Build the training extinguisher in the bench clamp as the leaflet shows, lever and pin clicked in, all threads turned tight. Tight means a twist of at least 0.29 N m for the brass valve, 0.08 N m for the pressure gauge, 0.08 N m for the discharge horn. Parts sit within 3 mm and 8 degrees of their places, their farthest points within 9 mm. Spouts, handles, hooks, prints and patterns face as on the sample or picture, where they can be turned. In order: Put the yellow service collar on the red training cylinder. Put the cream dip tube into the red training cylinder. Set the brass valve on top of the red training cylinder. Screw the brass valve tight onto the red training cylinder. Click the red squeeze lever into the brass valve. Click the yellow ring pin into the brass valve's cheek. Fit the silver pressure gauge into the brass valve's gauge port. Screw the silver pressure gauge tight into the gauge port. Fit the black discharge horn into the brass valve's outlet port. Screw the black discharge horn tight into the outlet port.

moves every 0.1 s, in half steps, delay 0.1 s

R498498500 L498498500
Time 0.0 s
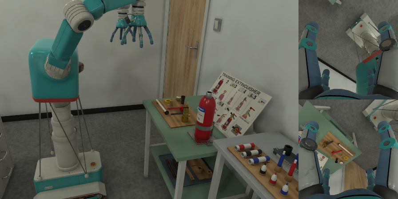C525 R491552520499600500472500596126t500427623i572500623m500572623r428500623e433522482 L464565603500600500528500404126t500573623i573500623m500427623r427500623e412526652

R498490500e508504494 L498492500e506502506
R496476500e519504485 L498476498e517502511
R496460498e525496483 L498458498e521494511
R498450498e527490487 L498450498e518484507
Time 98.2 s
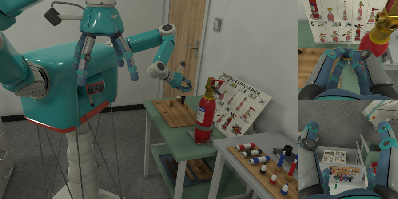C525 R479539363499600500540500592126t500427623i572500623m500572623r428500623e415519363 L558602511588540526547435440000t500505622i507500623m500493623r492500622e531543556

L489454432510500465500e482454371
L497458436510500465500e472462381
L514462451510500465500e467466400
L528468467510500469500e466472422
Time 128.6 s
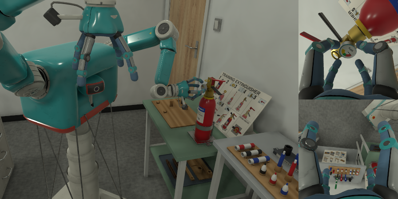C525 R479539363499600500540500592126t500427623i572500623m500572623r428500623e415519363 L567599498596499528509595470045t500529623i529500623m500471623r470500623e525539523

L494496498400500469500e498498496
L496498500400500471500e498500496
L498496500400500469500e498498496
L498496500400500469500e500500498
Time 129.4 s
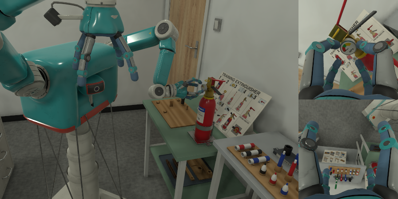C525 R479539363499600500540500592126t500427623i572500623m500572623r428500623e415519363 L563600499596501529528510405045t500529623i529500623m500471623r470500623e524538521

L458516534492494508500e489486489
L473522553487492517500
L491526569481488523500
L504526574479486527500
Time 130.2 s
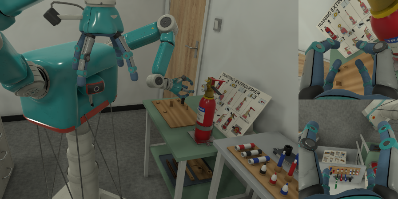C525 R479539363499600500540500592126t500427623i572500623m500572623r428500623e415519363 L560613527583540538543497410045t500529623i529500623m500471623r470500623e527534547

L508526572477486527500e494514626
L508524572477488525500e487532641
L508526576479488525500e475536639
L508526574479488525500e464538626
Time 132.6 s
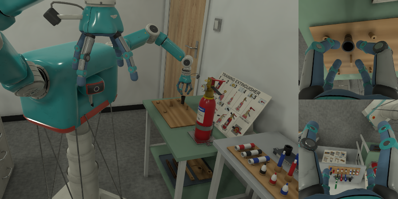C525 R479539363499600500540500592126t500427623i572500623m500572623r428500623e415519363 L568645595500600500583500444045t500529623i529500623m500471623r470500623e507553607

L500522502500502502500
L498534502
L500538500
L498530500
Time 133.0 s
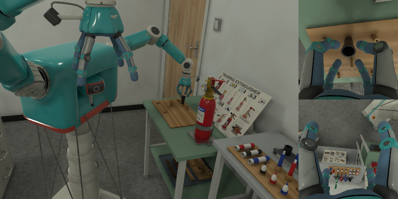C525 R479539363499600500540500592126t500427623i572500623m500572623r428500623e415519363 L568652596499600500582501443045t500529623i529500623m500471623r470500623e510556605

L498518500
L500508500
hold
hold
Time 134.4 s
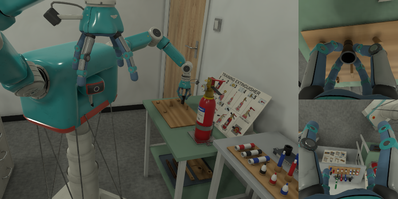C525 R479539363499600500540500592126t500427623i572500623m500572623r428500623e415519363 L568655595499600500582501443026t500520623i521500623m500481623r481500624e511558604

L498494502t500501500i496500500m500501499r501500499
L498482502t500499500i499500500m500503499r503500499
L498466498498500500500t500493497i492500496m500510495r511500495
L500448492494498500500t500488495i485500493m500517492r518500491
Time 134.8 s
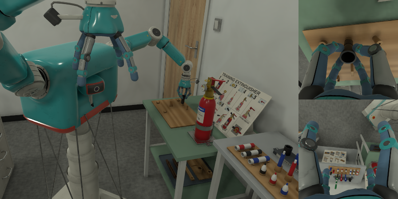C525 R479539363499600500540500592126t500427623i572500623m500572623r428500623e415519363 L568652596499600500582500443024t500519623i520500623m500482623r482500624e510556605

L501438482488494501500t500486493i481500490m500521489r521500488
L502446468478490501500t500489495i485500493m500517492r518500491
L504458456470488503500t500491496i488500495m500514494r514500494
L506466452466488504500
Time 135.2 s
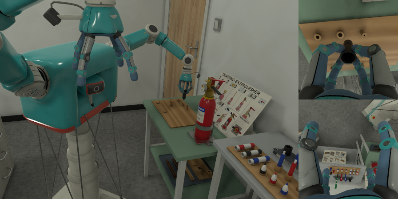C525 R479539363499600500540500592126t500427623i572500623m500572623r428500623e415519363 L569640587498598482586492450022t500518623i519500622m500483623r483500623e506553608

L506468452466488504500i488500494r514500493
L506466452466486504500r515500493
L506466450466486504500
L504466450466486504500
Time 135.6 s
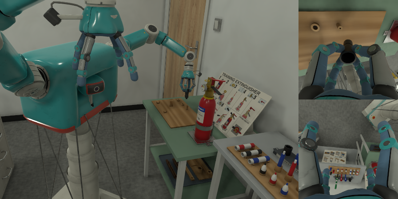C525 R479539363499600500540500592126t500427623i572500623m500572623r428500623e415519363 L570634577498592460590484460022t500518623i519500622m500483623r483500623e506554608

L504468450466486504500
L506468450466486504500
L506468450466488502500
L506466450466488502500
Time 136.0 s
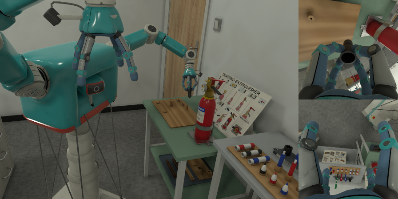C525 R479539363499600500540500592126t500427623i572500623m500572623r428500623e415519363 L572627566501579439594478474022t500518623i519500622m500483623r483500623e505555609

L504466450466486504500
L504468450466486504500
L504468450466486504500
L504468450466486504500e504500498
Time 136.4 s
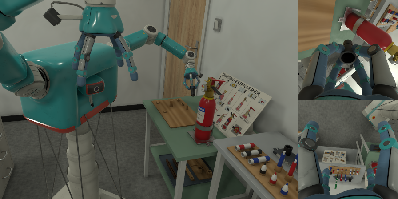C525 R479539363499600500540500592126t500427623i572500623m500572623r428500623e415519363 L573619553507559419597477492022t500518623i519500622m500483623r483500623e505556609

L504468450466486504500
L505466448466488502500
L506468450466488502500
L504468450466486504500
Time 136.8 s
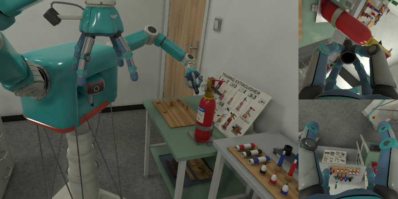C525 R479539363499600500540500592126t500427623i572500623m500572623r428500623e415519363 L574613543513540409598478505022t500518623i519500622m500483623r483500623e506556609

L504468450466486504500
L503468448466486504500
L504468450466486504500
L500464458466488502500
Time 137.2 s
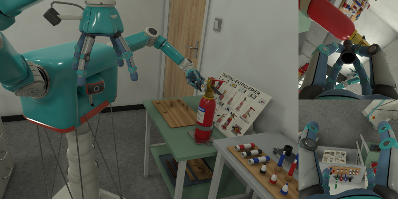C525 R479539363499600500540500592126t500427623i572500623m500572623r428500623e415519363 L575606532522517404597485520022t500518623i519500622m500483623r483500623e507559609

L497462470470488501500
L495466484478490503500
L494474494484494501500
hold
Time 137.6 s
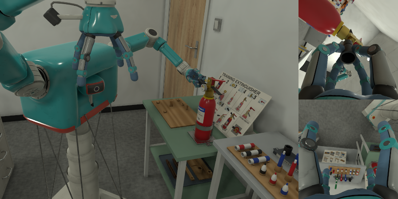C525 R479539363499600500540500592126t500427623i572500623m500572623r428500623e415519363 L575599527529500404595490529022t500518623i519500622m500483623r483500623e506560609

L498494500
hold
hold
L500496494
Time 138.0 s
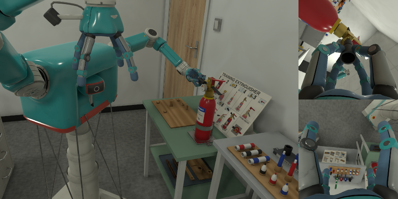C525 R479539363499600500540500592126t500427623i572500623m500572623r428500623e415519363 L575598527529499404595490529022t500518623i519500622m500483623r483500623e506560610

L499494484
L501492476
L501492476500498500500
L503494480
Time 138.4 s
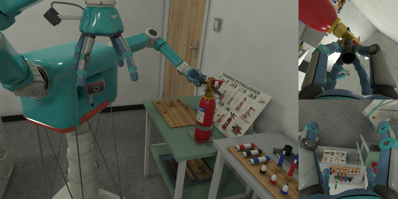C525 R479539363499600500540500592126t500427623i572500623m500572623r428500623e415519363 L575598523529500404595490529022t500518623i519500622m500483623r483500623e507560609

L503496484
L503498488
L502498490500500496500
L500496494507500478500
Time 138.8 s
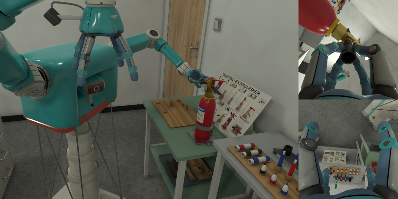C525 R479539363499600500540500592126t500427623i572500623m500572623r428500623e415519363 L576598520530499405595490530022t500518623i519500622m500483623r484500623e509561608

L500494494514500455500t500489495i486501494m500516492r516501492
L500496496521502433500t500488494i484501493m500518491r518501491
L500496496526502417500t500486493i482501491m500519489r519501489e500502500
L500496496528500411500t500487493i482501491r519501489
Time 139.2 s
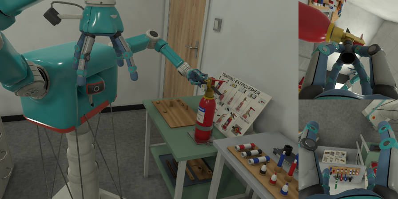C525 R479539363499600500540500592126t500427623i572500623m500572623r428500623e415519363 L576598520529500404575438523021t500518623i519500622m500483623r484500623e509562608

L498496496527500409500i483501491r519501489
L498496498529500408500i483501491m500519490r519501490
L500496498529500408500
L500496498527500409500
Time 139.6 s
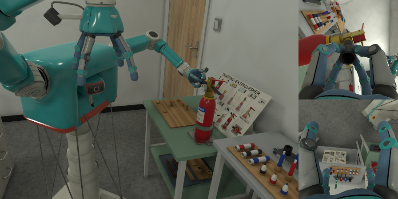C525 R479539363499600500540500592126t500427623i572500623m500572623r428500623e415519363 L576598520530500404528404509021t500518622i519500622m500483623r484500623e508564609

L500496498527502409500e498504502
L500496498529500408500
L500496498526500415500
L498496498517500445500
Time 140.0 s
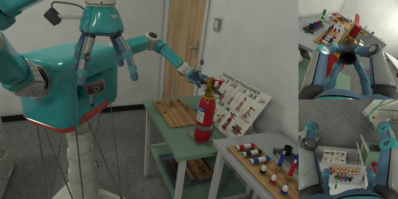C525 R479539363499600500540500592126t500427623i572500623m500572623r428500623e415519363 L576598520530500404464407489021t500518622i518500622m500483623r484500623e507565609

hold
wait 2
Lt500493497i491500497m500510496r510500496
L498496498498502502500t500499500i499500500m500501500r501500500
L498496498497500510500t500502500i501500500m500499500r499500500
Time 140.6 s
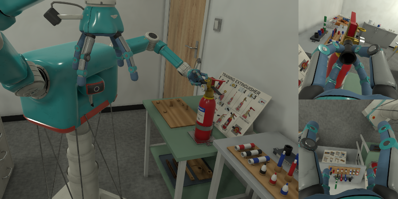C525 R479539363499600500540500592126t500427623i572500623m500572623r428500623e415519363 L576598520529500404456411487023t500518623i519500622m500482623r483500623e507566609

L500496498493500522500t500503500i502500500m500498500r498500500
L500496498483500553500t500503499i503500499m500497499r497500499
L498496500472500583500
L498496502469500600500t500501500i501500500e502484496
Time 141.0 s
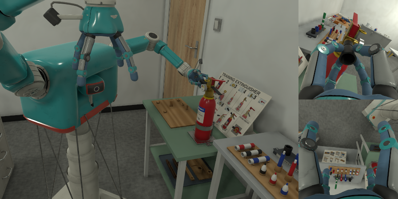C525 R479539363499600500540500592126t500427623i572500623m500572623r428500623e415519363 L576598520529499404483402495028t500521622i521500622m500479623r481500623e508565609

L498496502469500602500m500498500r496500500
L498496500469498602500t500501501i500500501
L498500502469498602500i501500501m500498501
L498498502467500602500t500501500
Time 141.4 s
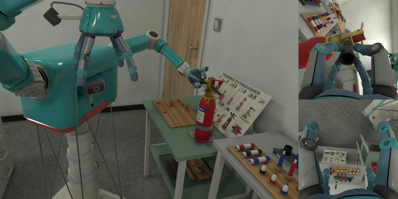C525 R479539363499600500540500592126t500427623i572500623m500572623r428500623e415519363 L576598520530500405562424519032t500522623i522500623m500478623r477500623e508563608

L498498502467500602500t500501500
L498496500467500602500i501500500
L498496500469500602500e504484494
L498496502469500602500
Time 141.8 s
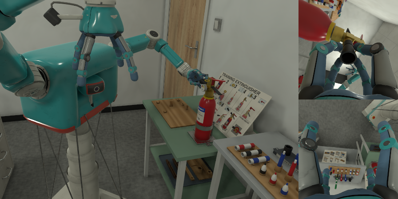C525 R479539363499600500540500592126t500427623i572500623m500572623r428500623e415519363 L576598520530499404594483529033t500523623i523500623m500477623r476500623e509561607

L500496500467500602500
L500498502467500602500
L498498502469500602500
L498496502469500602500
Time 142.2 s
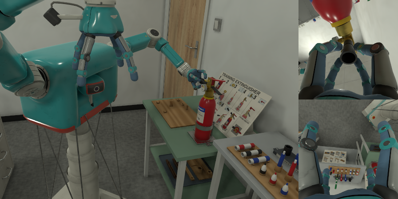C525 R479539363499600500540500592126t500427623i572500623m500572623r428500623e415519363 L576598520529499404578558523033t500523623i524500623m500477623r476500623e509559606

L498496500469500602500
L498496500467500602500
L498498500467500604500e504488494
L498496500469500602500
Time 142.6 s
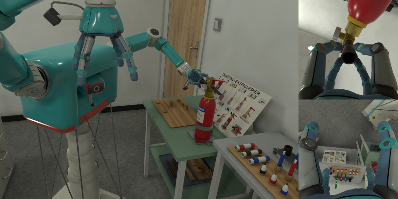C525 R479539363499600500540500592126t500427623i572500623m500572623r428500623e415519363 L576598520530500404515599504033t500523623i524500623m500477623r476500623e510558606

L500496500469500602500
L498498502467500602500
L498498502467500602500
L498498500469500602500
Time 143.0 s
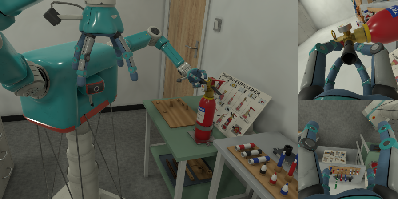C525 R479539363499600500540500592126t500427623i572500623m500572623r428500623e415519363 L576598520529500404443580482033t500523623i524500623m500477623r476500623e510556605

L498498500469500602500e506490492
L498496500467500602500
L500496500467500602500
L498498502469500602500
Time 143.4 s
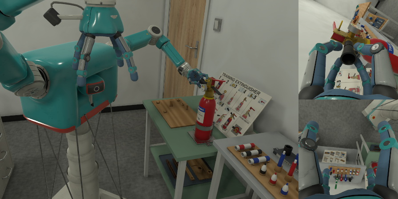C525 R479539363499600500540500592126t500427623i572500623m500572623r428500623e415519363 L576598520529500404405514471033t500523623i524500623m500477623r476500623e511555604

L498498502471500596500
L498496502481500561500
hold
hold
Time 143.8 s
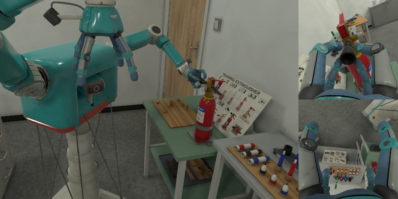C525 R479539363499600500540500592126t500427623i572500623m500572623r428500623e415519363 L576598520529500404413457474033t500523623i524500623m500477623r476500623e511554603

hold
Lt500496500i496500500m500506500r505500500
L500498500502500496500
L500498500503500490500t500496500i496500500
L498498500507500480500t500496500i495500500m500500499
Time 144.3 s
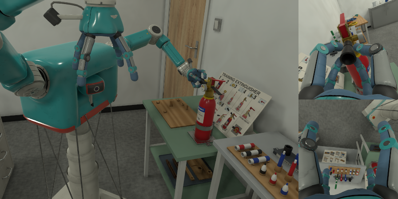C525 R479539363499600500540500592126t500427623i572500623m500572623r428500623e415519363 L576598520529500404413459474027t500520623i521500623m500479624r479500623e511554603

L498496500515500447500t500496500i495500500r499500500
L498496500526500417500t500501500i495500500e500502500
L498496500531500400500t500498498i496500498m500508497r507500497
L500498500531500398500t500492496i490500494m500515494r516500493
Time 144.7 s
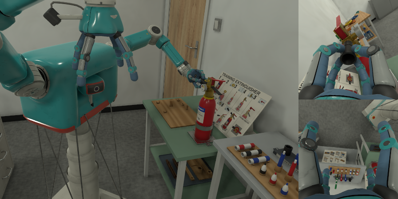C525 R479539363499600500540500592126t500427623i572500623m500572623r428500623e415519363 L576598520529500404405505471027t500519623i517500624m500479623r478500624e511555604

L498498500531500398500t500492497m500513495r513500495
L498496502533500398500t500492497i489500495m500513495r514500495
L498496502533500396500t500491496i488500494m500514494r514500494
L498496502533500396500r515500493e500504502
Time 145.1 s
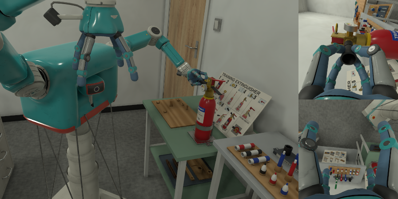C525 R479539363499600500540500592126t500427623i572500623m500572623r428500623e415519363 L576598520530500404437575481023t500518623i516500622m500482623r480500623e510557605

L498496502531500396500t500490495i487500493m500515493r516500492
L500496502531500396500t500489495i486500493m500516493r517500492
L500494502533500396500t500488494i484500492m500517492r519500491
L498494502533500398500t500487493i483500491m500518490r519500490
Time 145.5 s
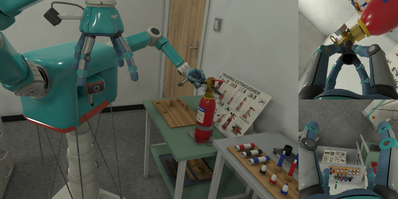C525 R479539363499600500540500592126t500427623i572500623m500572623r428500623e415519363 L576598520530500405517598505022t500518623i516500622m500483623r481500623e510558606

L498494502531500398500
L498494502531500396500i483501491
L498492502533500396500e500502500
L498492502533500396500
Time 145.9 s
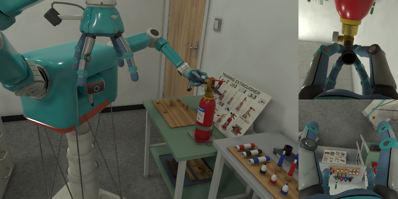C525 R479539363499600500540500592126t500427623i572500623m500572623r428500623e415519363 L576598520530500405573565523022t500518622i516500622m500483622r481500623e509560607

L498492502533502396500
L496492502531502396500
L496492502531500396500
L496492502531500396500i483501491m501518491r518501491
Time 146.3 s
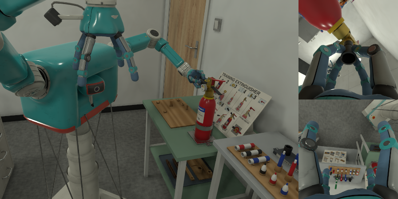C525 R479539363499600500540500592126t500427623i572500623m500572623r428500623e415519363 L576598520529500404595490529022t500517622i517500622m500482622r482500622e509561607

L496492502531500398500i483501491m501519491r518501491
L496492500531500398500i483501491m501519491r518501491e498502502
L494492500533502396500i483501491m502519490r518501491e498502502
L494494500533502396500i483501491m502520490r518501491e498502502
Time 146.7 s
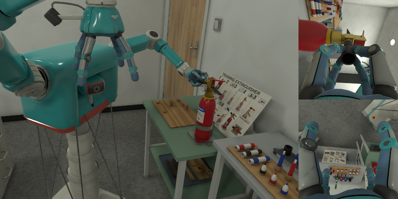C525 R479539363499600500540500592126t500427623i572500623m500572623r428500623e415519363 L576598520530500405560422519022t500517622i517500622m500482623r482500622e508563608

L494494500531502396500i483501491m502520490r518501491
L494494500531500396500i483501491m502520490r518501491
L494494500531500396500i483502491m502520489r518502491
L494496500529502404500i483502491m502520489r518502491
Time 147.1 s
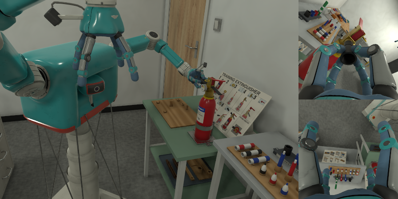C525 R479539363499600500540500592126t500427623i572500623m500572623r428500623e415519363 L576598520530500405488401497022t500517622i516500622m500482623r481500623e508564609

L494496500519502441500i483502491m502520489r519502491
L494496500507500478500i483502491m502520489r519502490
Li484502491m502520489r519502490
Li484502491m503520489r519502490
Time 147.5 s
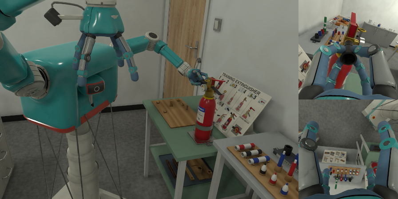C525 R479539363499600500540500592126t500427623i572500623m500572623r428500623e415519363 L576598520530500405453413486022t500517622i516500622m500482623r481500623e507565609

Lt500491496i487501494m502515493r515501494
L494496500498502502500t500497499i496500498m501505498r505500498
L494496500498502506500t500501500i501500500m500499500r499500500
L494496500497500512500t500502500i502500500m500498500r498500500
L496496500493500522500t500503500i503500500m500497500r497500500
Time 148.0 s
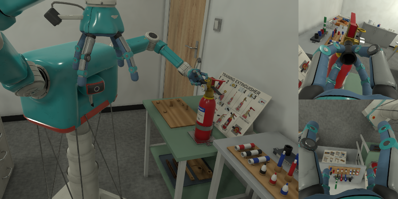C525 R479539363499600500540500592126t500427623i572500623m500572623r428500623e415519363 L576598520529500404457411487026t500518622i518500623m500479623r479500623e507565609

L496498500483500553500t500503500
L498500500472500585500
L498500500469500602500i501500500m500500499
L498498500467500604500e508486492
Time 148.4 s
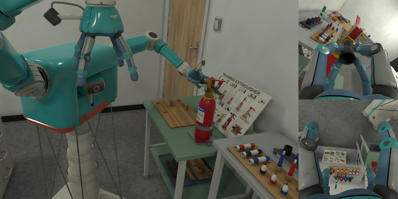C525 R479539363499600500540500592126t500427623i572500623m500572623r428500623e415519363 L576598520529500404510401503030t500521622i521500623m500478623r477500623e508564609

L498496500467500604500
L498496500467500604500
L498500500467500606500i499500499
L498498500467500606500
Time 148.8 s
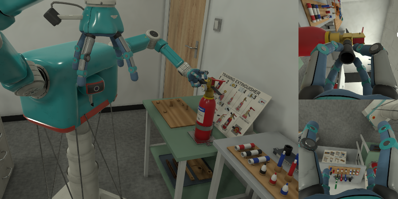C525 R479539363499600500540500592126t500427623i572500623m500572623r428500623e415518363 L576598520529499404576439524031t500521622i522500623m500477623r477500623e509562608

L498496500469500604500
L498496502469500604500
L498496502467498604500
L498498502467498604500
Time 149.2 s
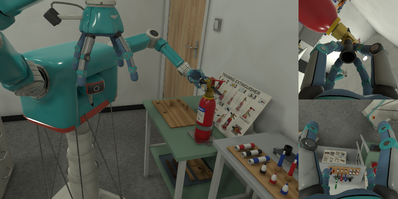C525 R479539363499600500540500592126t500427623i572500623m500572623r428500623e415518363 L576598520530500405592526529031t500521622i521500622m500477623r477500623e509561607

L498496500467500604500e506488492
L498496500467500604500
L500496500467500604500
L498498502467500606500
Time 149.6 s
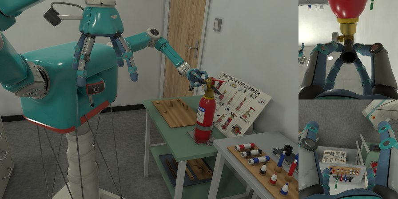C525 R479539363499600500540500592126t500427623i572500623m500572623r428500623e415519363 L576598520530500405554582517031t500522623i521500622m500477623r477500623e509559606

L498498500467500604500
L498498500467500604500
L498496500467500604500e504488494
L498496500467500606500
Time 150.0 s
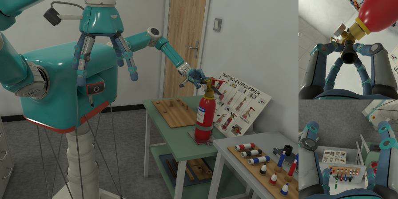C525 R479539363499600500540500592126t500427623i572500623m500572623r428500623e415519363 L576598520530500404471595491031t500522623i521500622m500477623r477500623e510557605

L500496500467500604500i502500501
L500498500467500604500
L498498500467500604500t500501500m500499500
L498498500467500606500
